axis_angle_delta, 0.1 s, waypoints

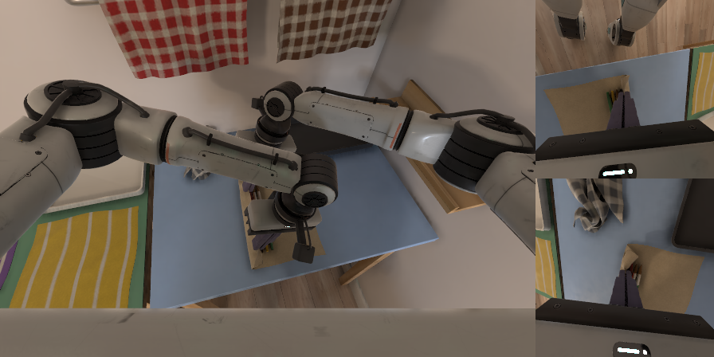R 474 51 48, -11 31 -94, 21 -92 -33, 2. L 320 20 49, -3 34 -94, -21 92 33, 2. Base. Head 0 56. Camera 141 0 574, 56 0 -83, 0 -100 0

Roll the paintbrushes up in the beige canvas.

right position: 0.1 -0.6 -0.1; rotation: -0.97 -0.23 0.05 0.2; gripper: 0.5
left position: 0.2 -0.8 -0.2; rotation: -0.98 -0.20 -0.09 0.5; gripper: 0.0
base: 0.0 0.0 0.0
head: -0.2 -0.2
